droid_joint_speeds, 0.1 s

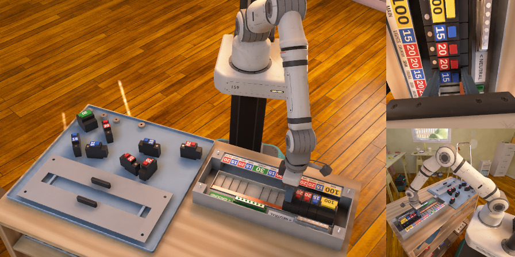R joints -18 47 95 0 37 -59, 608 182 875, 0 0 -100, 98 -22 0, 39. Torso joints 556. Base. Camera 1563 72 2003, -72 -14 -68, -18 98 -2

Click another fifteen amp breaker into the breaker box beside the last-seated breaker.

[0.00, 0.10, -0.04, 0.00, -0.05, 0.00, 1.00, -0.001, 0.000, 0.000, 0.00]
